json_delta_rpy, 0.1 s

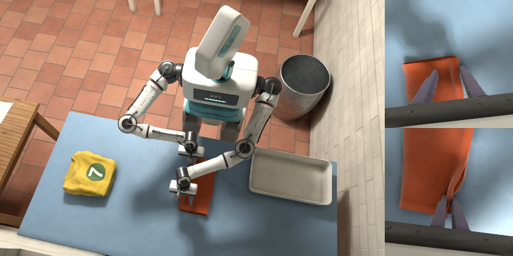R 355 -64 24, 15 8 -99, 0 -100 -8, 12. L 569 -65 36, 28 7 -96, 0 -100 -8, 56. Base. Camera 806 9 1536, -40 -7 -91, -19 98 1

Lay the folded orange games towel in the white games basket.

{"right": {"grip": 0.05}, "left": {"position": {"x": -1.2, "y": -2.7, "z": 3.0}, "rotation": {"roll": 0.7, "pitch": -0.2, "yaw": -0.2}}}
